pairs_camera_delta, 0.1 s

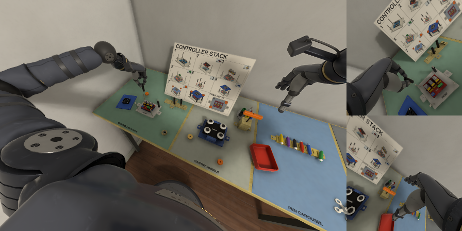R 356 -62 380, 0 60 80, 45 -71 53, 96, tips 15 -12 123, 21 106 124, 4 106 125, -13 107 122, -28 104 102. L -168 -171 623, 0 59 80, -66 60 -44, 0, tips 15 -36 125, 16 -58 126, 7 -44 65, -10 -42 58, -22 -41 52. Head 27 53. Camera 1361, 0 -60 -80

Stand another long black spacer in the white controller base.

R: position x=+0 y=+0 z=+1 | L: position x=-7 y=+7 z=+10 rotation rx=-0.1 ry=+0.1 rz=+0.2 thumb thumb_x=+1 thumb_y=-7 thumb_z=-2 index index_x=+1 index_y=+8 index_z=-2 middle middle_x=+0 middle_y=+0 middle_z=+0 ring ring_x=+0 ring_y=+0 ring_z=+0 little little_x=+1 little_y=+1 little_z=+0
